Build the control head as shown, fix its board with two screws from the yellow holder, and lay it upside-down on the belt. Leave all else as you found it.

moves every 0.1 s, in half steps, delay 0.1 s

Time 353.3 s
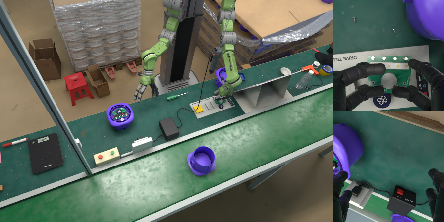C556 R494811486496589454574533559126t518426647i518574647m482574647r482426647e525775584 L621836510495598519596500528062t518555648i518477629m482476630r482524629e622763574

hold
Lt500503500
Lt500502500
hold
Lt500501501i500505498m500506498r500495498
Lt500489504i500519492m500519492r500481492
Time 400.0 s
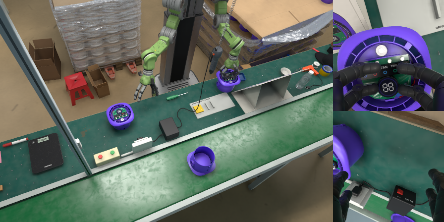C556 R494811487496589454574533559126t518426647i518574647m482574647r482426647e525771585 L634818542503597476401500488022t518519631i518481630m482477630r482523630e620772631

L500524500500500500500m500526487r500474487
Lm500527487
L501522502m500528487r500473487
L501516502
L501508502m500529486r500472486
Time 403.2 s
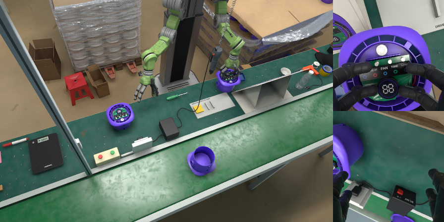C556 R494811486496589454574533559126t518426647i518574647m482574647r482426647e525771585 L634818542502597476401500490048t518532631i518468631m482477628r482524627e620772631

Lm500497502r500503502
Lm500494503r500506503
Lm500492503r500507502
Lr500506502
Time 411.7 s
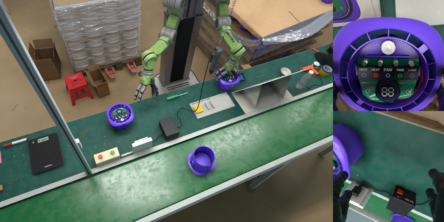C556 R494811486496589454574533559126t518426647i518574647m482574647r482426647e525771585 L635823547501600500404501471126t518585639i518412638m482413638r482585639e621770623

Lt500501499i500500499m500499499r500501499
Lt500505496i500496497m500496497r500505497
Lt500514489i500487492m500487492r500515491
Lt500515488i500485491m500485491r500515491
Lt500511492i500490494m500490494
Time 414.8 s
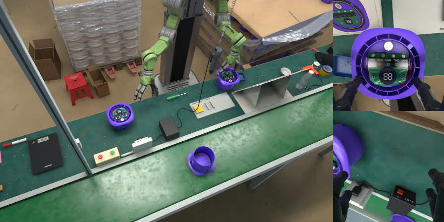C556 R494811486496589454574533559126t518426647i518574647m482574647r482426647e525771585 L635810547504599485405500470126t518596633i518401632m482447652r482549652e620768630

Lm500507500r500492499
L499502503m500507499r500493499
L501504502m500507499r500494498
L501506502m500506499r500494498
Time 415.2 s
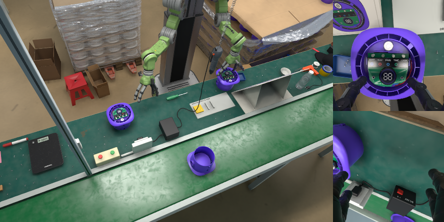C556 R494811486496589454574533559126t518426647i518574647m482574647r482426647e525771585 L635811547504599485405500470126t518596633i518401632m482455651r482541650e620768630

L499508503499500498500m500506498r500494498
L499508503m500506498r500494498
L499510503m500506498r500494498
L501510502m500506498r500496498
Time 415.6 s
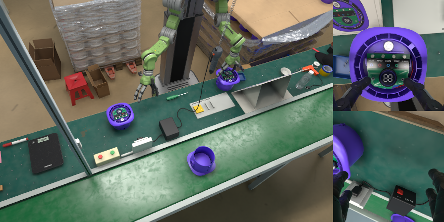C556 R494811486496589454574533559126t518426647i518574647m482574647r482426647e525771585 L635813547505599485405500470126t518596633i518401632m482463649r482533648e620769630

L501508502m500506498
L501506502m500505498
L499504503
hold
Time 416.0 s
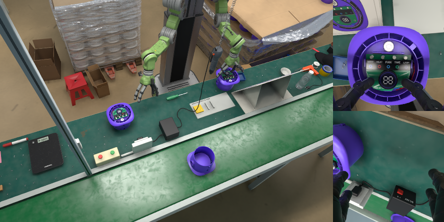C556 R494811486496589454574533559126t518426647i518574647m482574647r482426647e525771585 L635815547505599485405500470126t518596633i518401632m482469647r482531647e620769631

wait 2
L501500502m500511500r500489500
Lt500501500
Lm500510500r500490500
hold
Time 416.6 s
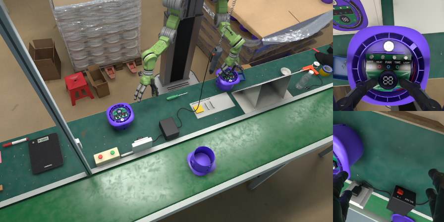C556 R494811486496589454574533559126t518426647i518574647m482574647r482426647e525771585 L635815547505599485405500470126t518597633i518401632m482477647r482523647e620769631

Lt500500499m500506499r500494499
Lm500508498r500492499
Lm500510497r500490498
Lm500511497r500488498
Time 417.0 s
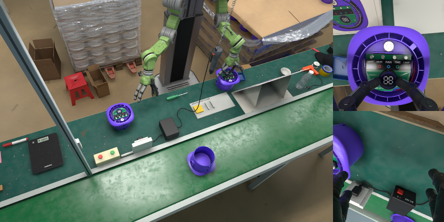C556 R494811486496589454574533559126t518426647i518574647m482574647r482426647e525771585 L635814547505599485405500470126t518597632i518401632m482480647r482520647e620769631

Lt500499501m500511497r500488497
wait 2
L501502502
hold
L503502501
hold
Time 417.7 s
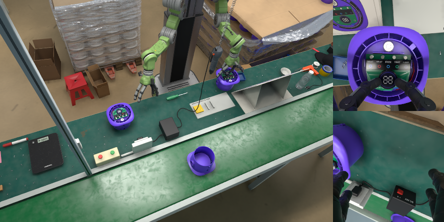C556 R494811486496589454574533559126t518426647i518574647m482574647r482426647e525771585 L635814547505599485405500470126t518596633i518401632m482480647r482519647e620769630

hold
L501504502
hold
L501506502
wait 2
L501504502t500501500m500501499r500501499
Lr500502498
L500502500
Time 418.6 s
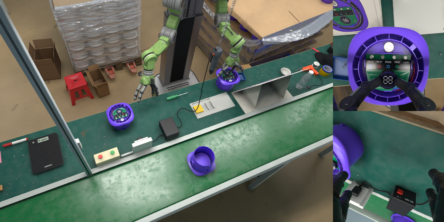C556 R494811487496589454574533559126t518426647i518574647m482574647r482426647e525771585 L635814547505599485405500470126t518597633i518401632m482480647r482519647e620769630

Lt500502499
L500500500
L501500502r500499501
Lm500500501
L501500502
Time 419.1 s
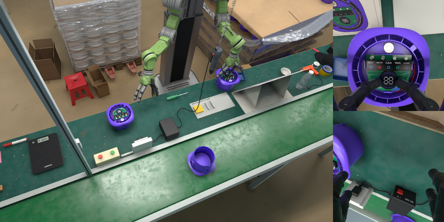C556 R494811486496589454574533559126t518426647i518574647m482574647r482426647e525771585 L635815546505599485405500470126t518599632i518401632m482480647r482520646e620769630

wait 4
Lm500499499r500498501
Lr500497501
hold
Lr500497500
Lm500501500r500498499
Lm500501501r500500499
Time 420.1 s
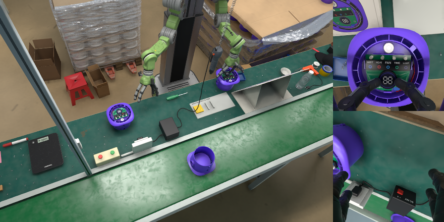C556 R494811486496589454574533559126t518426647i518574647m482574647r482426647e525771585 L635815546505599485405500470126t518599632i518401632m482479646r482519647e620769630

Lm500489500r500512500
Lm500488500r500513500
Lm500488499r500514500
Lm500495500r500509500
Lm500499500r500502500
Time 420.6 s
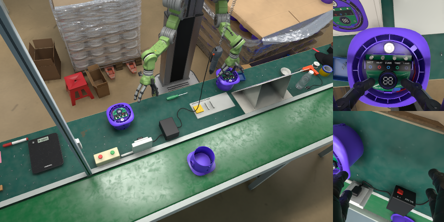C556 R494811486496589454574533559126t518426647i518574647m482574647r482426647e525771585 L635815546505599485405500470126t518599632i518401632m482468646r482532647e620770630

Lt500499500r500499500
Lm500501500
Lt500498501
Lt500498501
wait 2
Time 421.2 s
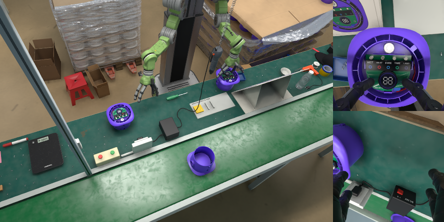C556 R494811486496589454574533559126t518426647i518574647m482574647r482426647e525771585 L635815546505599485405500470126t518596633i518401632m482468646r482532647e620770630

hold
R496484490497500502500
R492470479492500503500
R487458473490500504500
R485450469489500505500 Lt500501500
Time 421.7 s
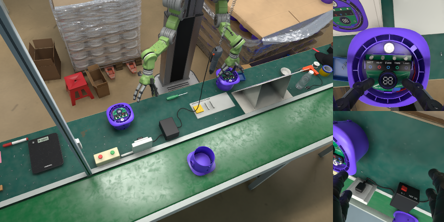C556 R493806482495587451573537557126t518426647i518574647m482574647r482426647e524770582 L635815546505599485405500470126t518596633i518401632m482468646r482532647e620770630

R484438463487500506500
R483430459484500505500
R484420456483500506500 Lt500500499
R481412455481500507500
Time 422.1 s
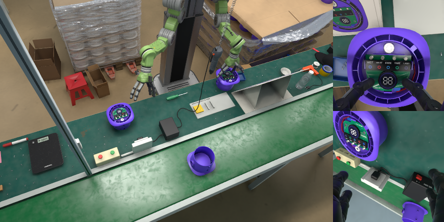C556 R489791473491581442571546553126t518426647i518574647m482574647r482426647e521768576 L635815546505599485405500470126t518597633i518401632m482468646r482532647e620770630

R480398454479500508500
R481396455478500510500 Lt500499501
R490432473484500505500 Lt500500501
R497474492
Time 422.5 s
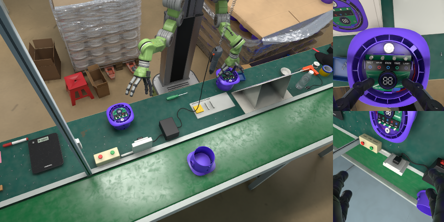C556 R485772463487572431568557546126t518426647i518574647m482574647r482426647e518764569 L635815546505599485405500470126t518597633i518401632m482468646r482532647e620770630

Lt500501500
hold
L501496502
L501480502
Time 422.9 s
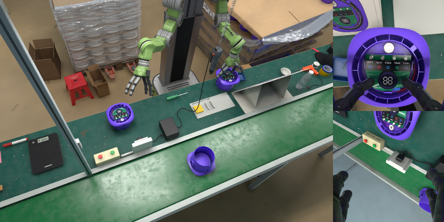C556 R485771463487571431568557546126t518426647i518574647m482574647r482426647e518764569 L635815546505599485405500470126t518598633i518401632m482468646r482532647e620769630

L502462506
L498446520e499488506
Re502494503 L497442535e498496515
L497458554e494500535
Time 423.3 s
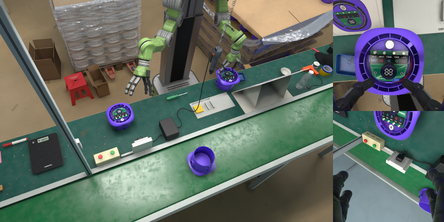C556 R485771463487571431568557546126t518426647i518574647m482574647r482426647e518763569 L635804550505599484405500470126t518598633i518401632m482468646r482532647e620767632

L498478570e490498554
L498490570e488500555
L497492559
L498496534
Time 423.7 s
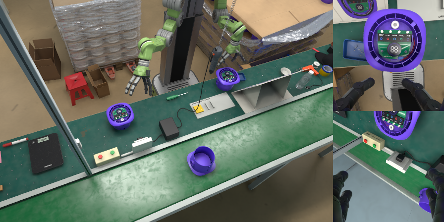C556 R485771463487571431569557546126t518426647i518574647m482574647r482426647e518764569 L634801563505599484405500470126t518598633i518401632m482468646r482532647e618767644

Le499508506
hold
L501500502
B499500500
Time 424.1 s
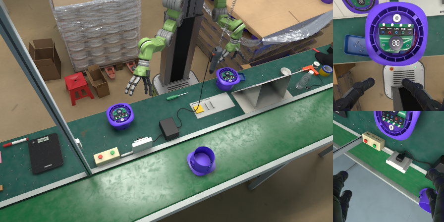C556 R485771463487571431568557546126t518426647i518574647m482574647r482426647e518764569 L634800565505599485405500470126t518598633i518401632m482468646r482532647e618768644

B492502500
B478505500
R499494510 B463508500
B452511500
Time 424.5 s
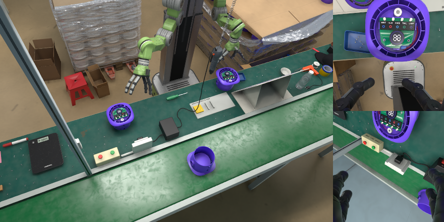C556 R483772470487572431568557546126t518426647i518574647m482574647r482426647e517764578 L633801572505599486405500470126t518598633i518401632m482468646r482532647e616767654

B447512499
B448512499
B455510500
B467508500
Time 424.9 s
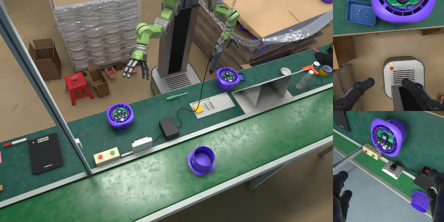C556 R479770496487571430569557545126t518426647i518574647m482574647r482426647e513764600 L628800597505599484404500470126t518598633i518401632m482468646r482532647e612767675

B482504500
hold
hold
hold
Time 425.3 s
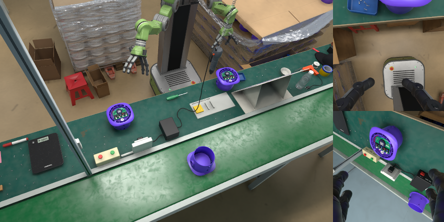C556 R478771499487571431569557546126t518426647i518574647m482574647r482426647e512764604 L628800600505599485404500470126t518598633i518401632m482468646r482532647e611768680

hold
hold
hold
hold
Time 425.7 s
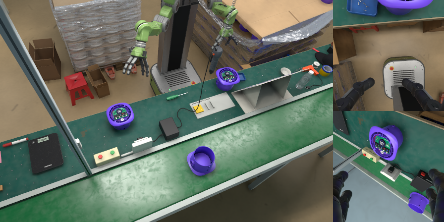C556 R478771499487571431569557545126t518426647i518574647m482574647r482426647e512764604 L628800600505599485404500470126t518598633i518401632m482468646r482532647e611767680

hold
hold
hold
Lt500498500i500501501m500498501r500502500
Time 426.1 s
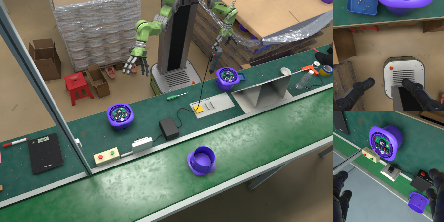C556 R478771499487571431569557546126t518426647i518574647m482574647r482426647e512764604 L628801600505599485404500470126t518598633i518401632m482468646r482532647e611767680

Lt500493504i500507505m500488503r500512502
Lt500485509i500516510m500473503r500527502
Lt500481512i500522513m500464500r500536500
Lt500483510i500519510m500469498r500531498
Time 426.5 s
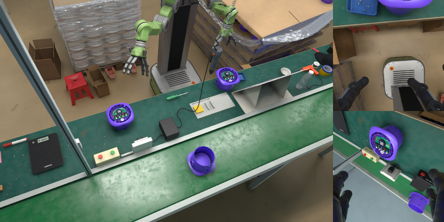C556 R478771499487571431569557546126t518426647i518574647m482574647r482426647e512764604 L628800600505599485404500470126t518584641i518414641m482445650r482555650e611767680

Lm500481497r500519497
hold
hold
hold
R521494503502496496500 L504488473490506504500t500494500i500506500m500505500r500495500
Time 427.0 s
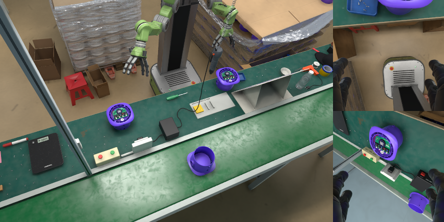C556 R478771499487571431569557546126t518426647i518574647m482574647r482426647e512764604 L628800600505599485404500470126t518574647i518426646m482426647r482573647e611767680

R541490505505494492500 L510474441482512509500t500489500i500511500m500511500r500489500
R553488504505492492500 L514466422475516513500t500489500i500512500m500511500r500489500
R557488504506492491500 L517462411471520514500t500491499i500511499m500510499r500490499
R563486505507490488500 L515460405470524512500t500494499i500511499m500510499r500490499e522514434
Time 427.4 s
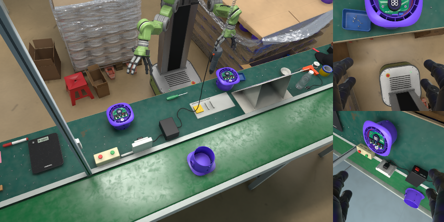C556 R487770499494574433569552550126t518426647i518574647m482574647r482426647e513762604 L629795586496596472403490480109t518563647i518438647m482437647r482563647e613769669

R568484506506488487500 L515458405469526510500t500494500i500512500m500510500r500489500
R568484506506488487500e507498488 L515458405470528509500t500495500i500513500m500511500r500488500e515504464
R568484506507490488500 L517458404470528509500t500493500i500511500m500512500r500488500
R566486507507490488500 L517458404472528508500t500492500i500505500m500510500r500495500
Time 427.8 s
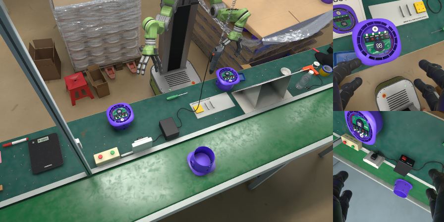C556 R502767500505577436569543558126t518426647i518574647m482574647r482426647e515761602 L632786565481587455402480503088t518555647i518452646m482449647r482550647e619767654

R566486507509488487500 L517458404472528508500t500492500i500504500m500504500r500495500
R568484509507488486500 L517458404472528508500t500492500m500503500
R567484512506488487500 L516458402473528510500t500499500i500509500m500508499r500491500
R563484521507488488500 L516458402476526511500t500487499i500526496m500526496r500474496
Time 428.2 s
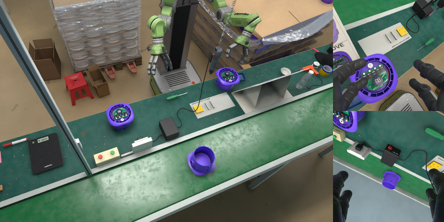C556 R517764501518579441568534565126t518426647i518574647m482574647r482426647e517759600 L635777543464576446407476528073t518546647i518457646m482457647r482544647e629763637

R559484529507488488500 L517460404477524512500t500499500i500499500m500499500r500501500
R558486534506488487500 L517460404478524514500t500498500r500507501
R558486539507488486500 L516460402480522517500r500514501
R553484542509488487500 L516458402484520520500r500506500
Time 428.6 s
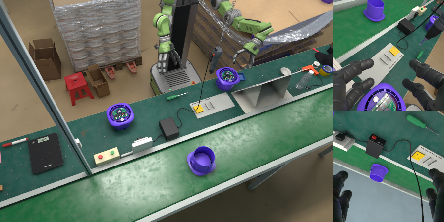C556 R531761507529579447564525572126t518426647i518574647m482574647r482426647e519758602 L637769521446563444418472550065t518542647i518461646m482461647r482539647e639753618

R550486544509488487500 L511458410483518522500m500498500
R548486545507490488500 L492460446469518522500
R546488546507490488500 L473464491454516520500
R545486547507488488500 L455478541446512513500
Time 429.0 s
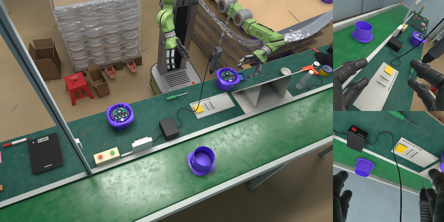C556 R543758516540579454560515578126t518426647i518574647m482574647r482426647e521758605 L637760505428543445432470567069t518542647i518457646m482458647r482542647e646746609

R543486546507490488500 L440488576448508507500
R539488539505492490500 L427494580453508509500
R533490533505492492500 L421496562460510511500
R528494525505492492500 L422502533470514512500
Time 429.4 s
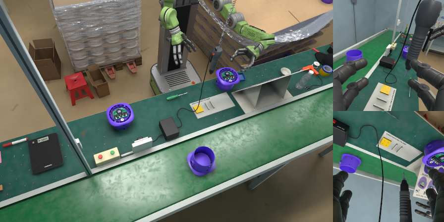C556 R552756526549577460556507583126t518426647i518574647m482574647r482426647e522758608 L624756519423517439437492577069t518542647i518457646m482457647r482542647e636765625

R527496521505494492500 L429506512479514511500
R523494518504494495500 L442504502486512511500
R517494520502496496500 L456502502489510509500
R510496515e500500504 L476498503e495518492
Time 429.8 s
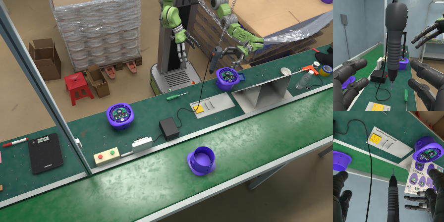C556 R558755530554576464552503585126t518426647i518574647m482574647r482426647e523759609 L610757521417502444444499583069t518542647i518457646m482457647r482542647e631769626

R503498508501498497500 L490498504
hold
R500498500500500500500
hold
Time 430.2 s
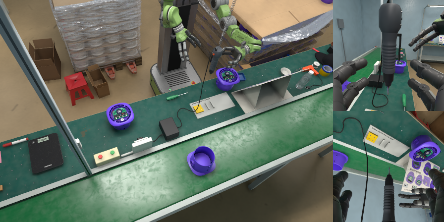C556 R559754531555576465552501586126t518426647i518574647m482574647r482426647e523759610 L608756521416500446446500584069t518542647i518457646m482457647r482542647e631771626

L499498503
hold
hold
R499498506
L499498503
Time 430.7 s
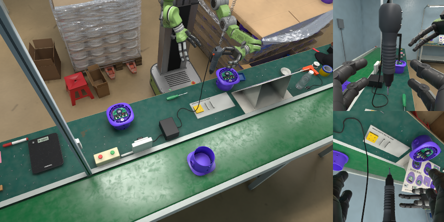C556 R559754531555576465552502586126t518426647i518574647m482574647r482426647e523759610 L608756522416500446446500584069t518542647i518457646m482457647r482542647e631771626

hold
hold
L482500497497496502500
L463502490496492505500
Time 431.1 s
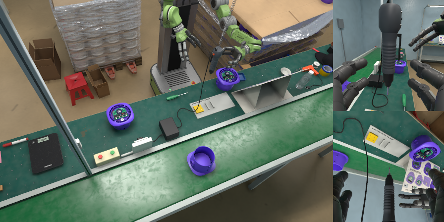C556 R559754531555576465552502586126t518426647i518574647m482574647r482426647e523759610 L606756521417499445445500583069t518542647i518457646m482457647r482542647e630772626

L453502485496492505500
L449500480496492505500
L454500477
L464500478
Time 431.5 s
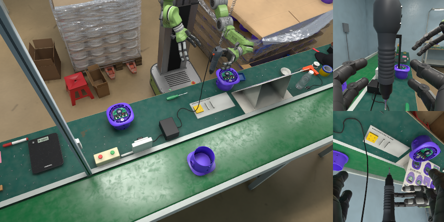C556 R558754531555576465552502586126t518426647i518574647m482574647r482426647e523759610 L597757517419495441441500581069t518542647i518457646m482457647r482542647e626773627

L474498481
L480496487
L487498494
hold
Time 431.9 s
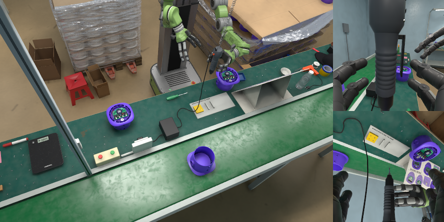C556 R558754531555576465552502586126t518426647i518574647m482574647r482426647e523759610 L591757513420495441441500581069t518542647i518457646m482457647r482542647e624773624

hold
hold
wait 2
L501498502
L503498501
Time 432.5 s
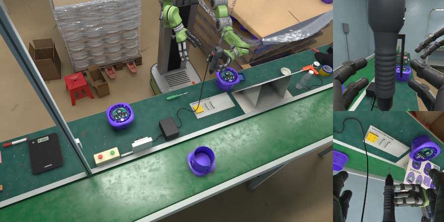C556 R558754531555576465552502586126t518426647i518574647m482574647r482426647e523759610 L591757513420495441441500580069t518542647i518457646m482457647r482542647e624773624

hold
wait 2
Lt500495500i500505500m500505500r500495500
hold
Lt500495500i500505500m500505500r500495500
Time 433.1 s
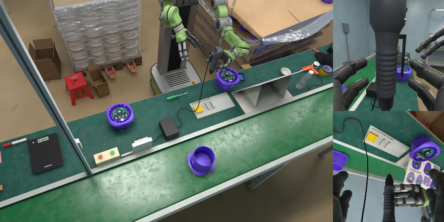C556 R558754531555576465552502586126t518426647i518574647m482574647r482426647e523759610 L592757513420495441441500580068t518542647i518458646m482458647r482542647e624773624

Lt500495500i500505500m500505500r500495500
Lt500495500i500505500m500505500r500495500
Lt500495500i500505500m500505500r500495500
Lt500495500i500505500m500505500r500495500
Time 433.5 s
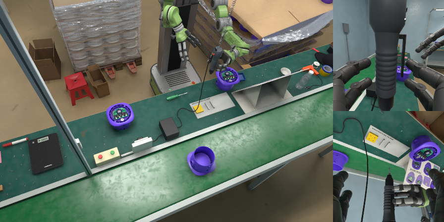C556 R558754531555576465552502586126t518426647i518574647m482574647r482426647e523759610 L592757513420495441441500580053t518534647i518465646m482465647r482535647e624773624

Lt500495500i500505500m500505500r500495500
Lt500495500i500505500m500505500r500495500
Lt500495500i500505500m500505500r500495500
Lt500499500i500500501m500501500r500495500
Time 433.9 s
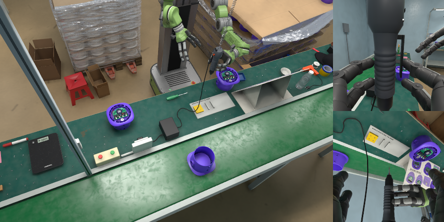C556 R558754531555576465552502586126t518426647i518574647m482574647r482426647e523759610 L592757513420495441441500580044t518529647i518470647m482470647r482529647e624773624

Li500499500r500495500
Lr500495500
Lr500495500
Lr500495500
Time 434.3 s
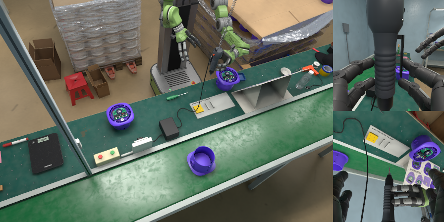C556 R558754531555576465552502586126t518426647i518574647m482574647r482426647e523759610 L592757513420495441441500580045t518530647i518469647m482470647r482524647e624773624

Lr500495500
Lr500495500
Lr500495500
Lr500495500
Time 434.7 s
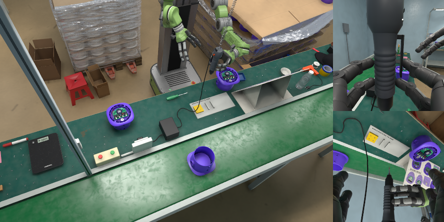C556 R558754531555576465552502586126t518426647i518574647m482574647r482426647e523759610 L592757513420495441441500580045t518529647i518469647m482469647r482519647e624773624

Lt500485496i500520495m500521494r500482493
Lt500472489i500539484m500540483r500465479
Lt500463482i500551472m500552471r500454466
Lt500468484i500548473m500550471r500453465
